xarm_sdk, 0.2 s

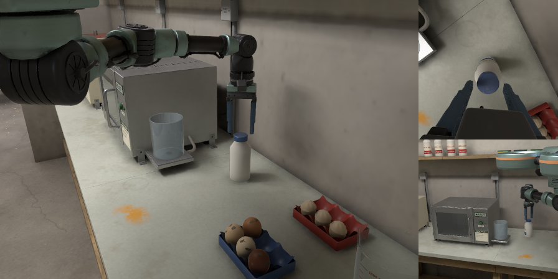R 589 -172 1016, -1 0 -100, 12 -99 0, 54. Camera -327 -373 1382, 87 29 -39, 30 -95 -2
arm.set_servo_cartesian([589.5, -172.3, 1015.8, 180.0, 0.3, 6.9])
arm.set_gripper_position(575)

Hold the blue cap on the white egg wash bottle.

arm.set_servo_cartesian([589.5, -172.3, 1016.8, 180.0, 0.3, 6.9])
